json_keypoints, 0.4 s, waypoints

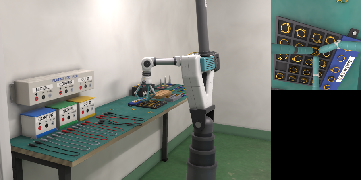R 551 -300 12, 3 1 -100, 99 -16 3, 15, tips 0 -13 166, 13 7 167, -13 7 167. Base. Camera -594 1526 542, 55 -81 -19, -83 -56 0
{"arm": {"points": [547.2, -300.4, 132.0, 533.2, -296.8, 11.5, 567.8, -302.4, 12.5], "thumb": [0.0, -13.2, 166.3], "index": [12.6, 6.9, 167.1], "middle": [-12.5, 7.0, 166.9]}, "base": [0.0, 0.0, 0.000]}

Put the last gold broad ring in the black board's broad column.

{"arm": {"points": [482.7, -384.1, 121.9, 473.4, -381.9, 1.8, 493.2, -385.1, 1.9], "thumb": [0.0, -10.2, 165.3], "index": [9.5, 5.5, 165.3], "middle": [-9.6, 5.6, 165.4]}, "base": [0.0, -0.2, 0.000]}
